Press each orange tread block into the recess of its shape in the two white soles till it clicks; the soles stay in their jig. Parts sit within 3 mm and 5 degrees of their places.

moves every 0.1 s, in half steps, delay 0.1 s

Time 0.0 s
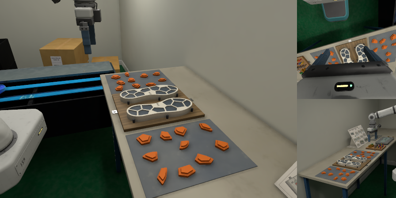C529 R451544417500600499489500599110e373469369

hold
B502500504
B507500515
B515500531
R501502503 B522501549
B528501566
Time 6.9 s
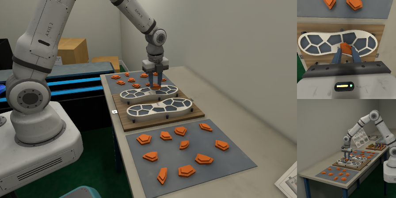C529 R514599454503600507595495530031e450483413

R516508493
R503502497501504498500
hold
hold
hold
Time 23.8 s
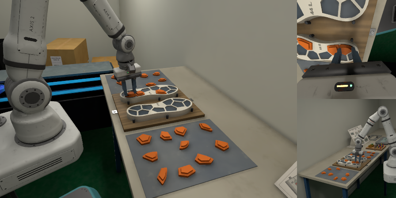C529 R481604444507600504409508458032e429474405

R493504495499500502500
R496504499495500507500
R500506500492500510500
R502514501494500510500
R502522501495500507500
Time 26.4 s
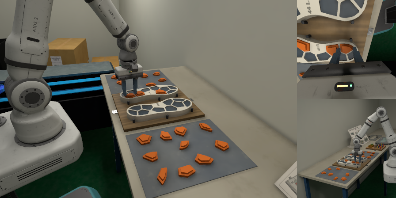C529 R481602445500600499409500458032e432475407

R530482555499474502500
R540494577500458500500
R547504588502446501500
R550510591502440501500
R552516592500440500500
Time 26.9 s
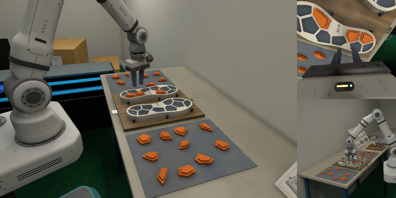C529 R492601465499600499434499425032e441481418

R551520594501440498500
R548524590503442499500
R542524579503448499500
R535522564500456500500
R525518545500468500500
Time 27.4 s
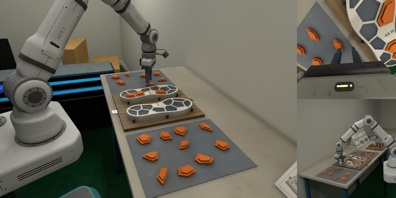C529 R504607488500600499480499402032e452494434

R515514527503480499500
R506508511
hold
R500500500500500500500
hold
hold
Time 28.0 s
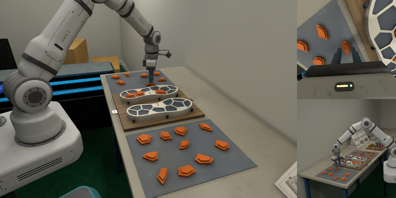C529 R507609492500600500489500401032e454497437

R500510500
R500520500
R500520500
R500512500500500500484
R500506500
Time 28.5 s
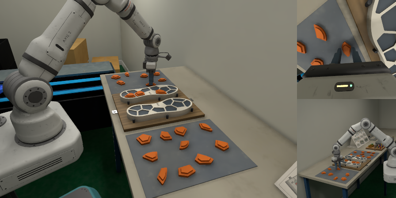C529 R507613492500600500489500401032e455498438

R500504500
hold
hold
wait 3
R501488498
R504474495500502500500
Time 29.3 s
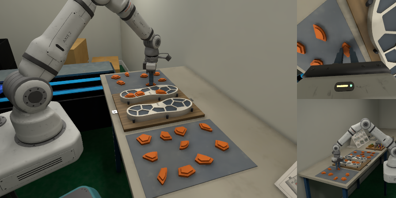C529 R507613492500600500489500401019e455498438

R514458486500514500500
R526452474499528502500
R542454459501542503500
R559460444500556504500
R567474436501562507500
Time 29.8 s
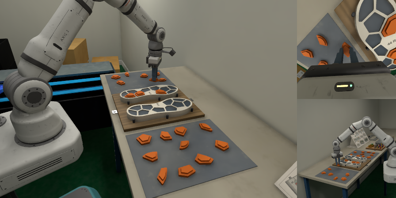C529 R514602485499600500464500407019e456495430

R567488434501560507500
R560498442500554506500
R549504453500544506500
R535508467500530504500
R523508479501520503500
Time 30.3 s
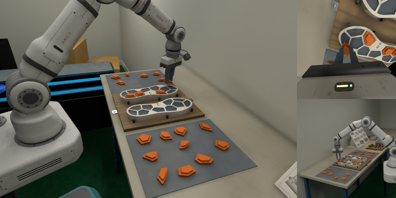C529 R530600469493600503424496435019e465497424

R511506489
hold
hold
hold
hold
R500506500
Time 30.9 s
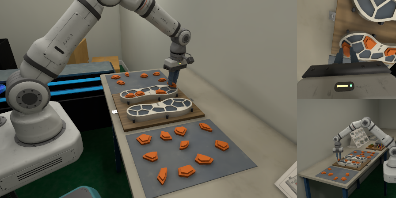C529 R532601467492600504420496440020e466498423

R500512500
R500512500
R500508500
R503504497
R507504494
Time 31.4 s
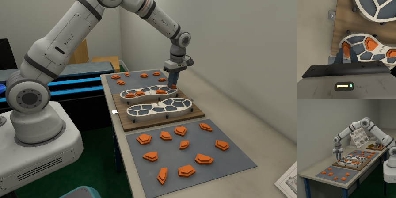C529 R532604467492600504420496440020e467499423

R504504495496502494500
R500506500494502489500
R497512501494500489500
R497520501497498492500
R497528501
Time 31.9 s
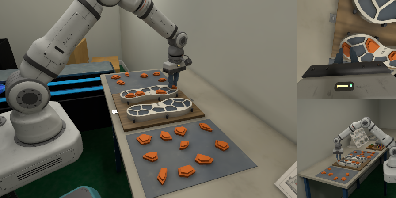C529 R533605467500600500420500440020e465498424

R497536501499500502500
R497536503
R497534503
R497520503
R497506503
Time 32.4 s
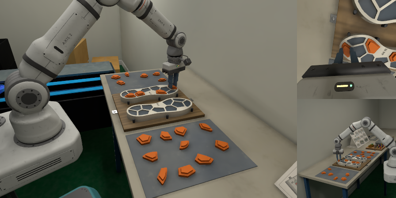C529 R533605467501600499420500440021e465498425

R497498503
R497492503
hold
R500492500
hold
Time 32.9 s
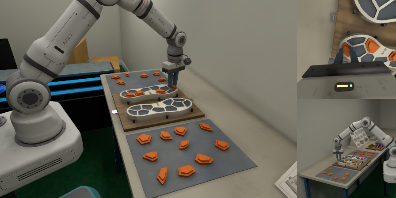C529 R532604467500600500420500440020e465498424

hold
hold
R498504499
R498506499500500500510
R500504500500500500506
R500500500
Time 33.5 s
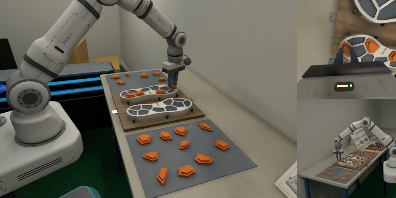C529 R532605467500600500420500440020e465498424

R500500500
hold
hold
hold
hold
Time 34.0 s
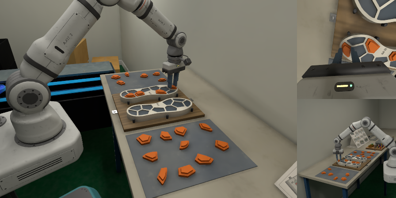C529 R532605467500600500420500440026e465498424

R500498500
R498488506
R497476514500498500503
R490474535500488500500
R485482559500476500500
R480498582500462500500
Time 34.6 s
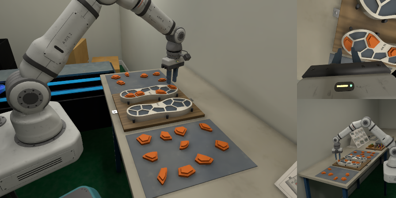C529 R531600475500600500426500433029e463498427

R478510597500452500500
R477518601500446500500
R478524599500446500500
R481528585500452500500
R485526569500462500500
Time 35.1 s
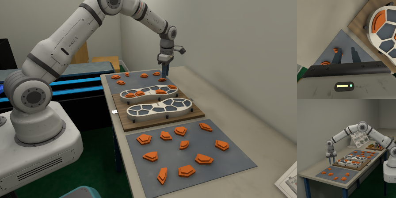C529 R525605500500600499465499406029e463509442

R488520547502472501500
R493516529502482501500
R497510512
hold
hold
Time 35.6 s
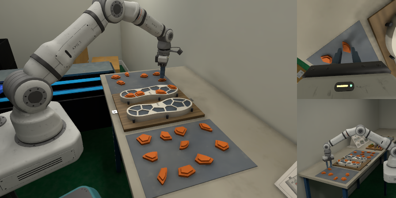C529 R523609508499600499479499402029e464514447

R500498500
R500500500
R500510500
R498518499
R498518499
R500514500500500500484
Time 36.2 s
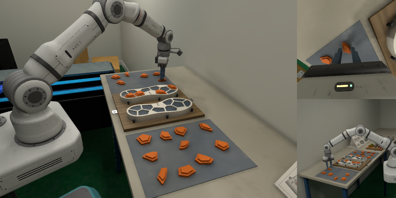C529 R523612508499600500479499402029e464515447

R501508498
R501504498
R500500500
hold
hold
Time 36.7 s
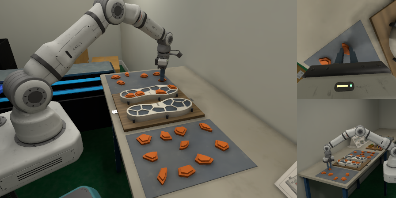C529 R523613508499600500479499402017e465515447

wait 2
R497486497
R493470491501502498500
R481456477501516498500
R468452461498534499500
R450452441497556501500
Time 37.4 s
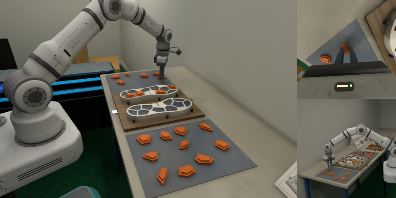C529 R521608505500600500474500403017e462510445

R437456425497572501500
R431464419498578499500
R430474416498578499500
R428482415496580500500
R429486413496580500500
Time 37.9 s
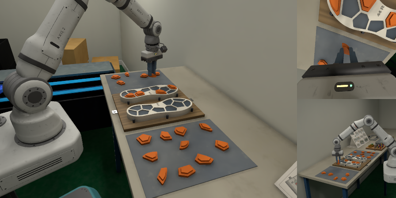C529 R503597484501600498417500445017e446487427

R429492413496580499500
R429496413495580496500
R428502415495580496500
R429508418495576496500
R439514426494568498500
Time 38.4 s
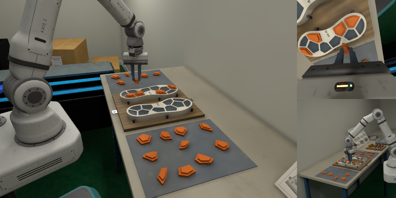C529 R484596460501600494401502517017e431476412

R452518442494558498500
R470522462497542497500
R482522480499526497500
R493512491498512499500
hold
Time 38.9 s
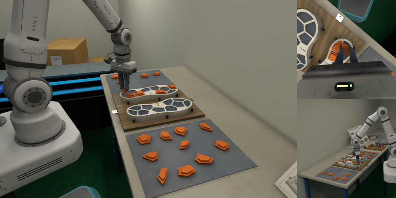C529 R474601449501600491416506554017e428474409

R500500500500500500500
hold
hold
R500506500
R500512500
R500512500
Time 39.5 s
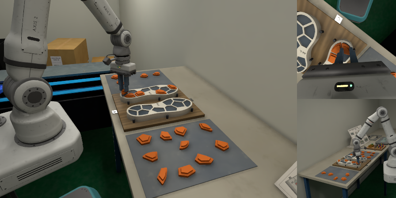C529 R474602449501600491417506555018e429474409

R500508500
R499504504
R499504508502500501500
R500504506508500501500
R500506500513500501500
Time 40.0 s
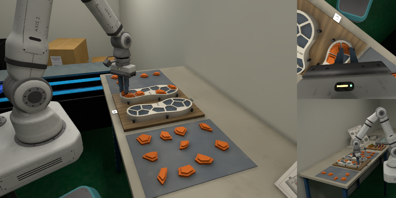C529 R474604449501600493417505555018e430475411

R501514498513500501500
R501520498508500501500
R501528498504500501500
R501534498
R501536498
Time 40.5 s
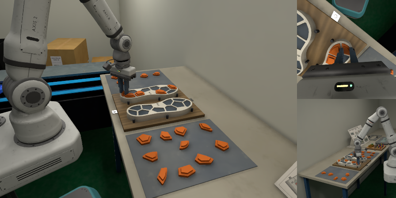C529 R474605449501600500416500555018e430475409

R501534498
R501522498
R501506498
R501498498
R501492498
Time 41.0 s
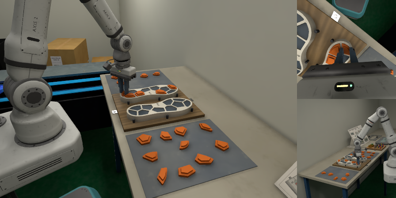C529 R474605449500600500416500555018e430475409

hold
hold
hold
R500500500
R500502500501500498510
R500502500500500500506
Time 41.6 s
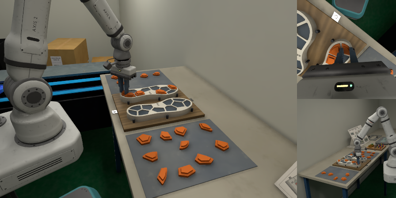C529 R474604449500600500416500555018e430474408

hold
hold
R500498500
R498488506
R497478514501502498522
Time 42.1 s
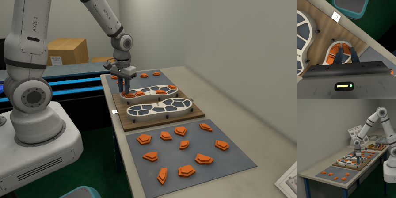C529 R474603450499600500416500555024e429474408

R493476534500504500500
R488478556500508500500
R484490578500512500500
R480498589500516500500
R479508595500518500500
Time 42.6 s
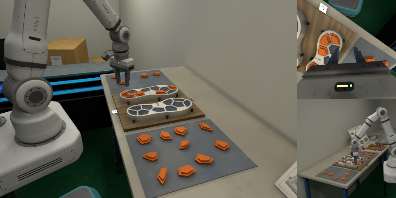C529 R470599466500600499422501562046e428476414

R478514597502518501500
R479520595502518501500
R481524591502518501500
R483526579500516500500
R485526563500514500500
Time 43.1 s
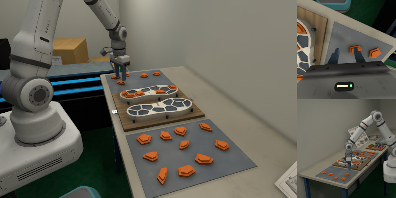C529 R465605491500600499433501575046e431483431

R489524543502510501500
R494520526
R498510510
hold
hold
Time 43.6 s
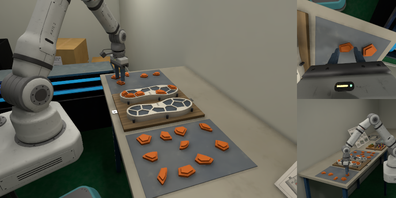C529 R463609497500600499437500577046e432487437

R500500500
R500502500
R500510500500502500500
R501518498
R503518499
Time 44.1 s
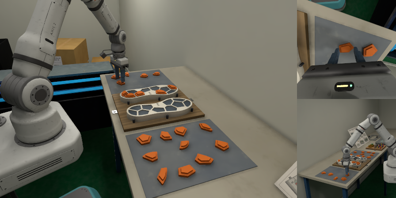C529 R463611497500600500438500578046e432488438

R502514501500500500484
R500508500
hold
hold
hold
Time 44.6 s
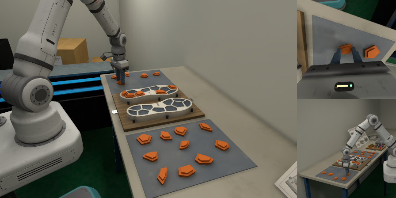C529 R464613497500600500438500578033e433488439

hold
hold
R500500500
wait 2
R501486496
R506470491500496500500
R517456479500482500500
R531452465498466499500
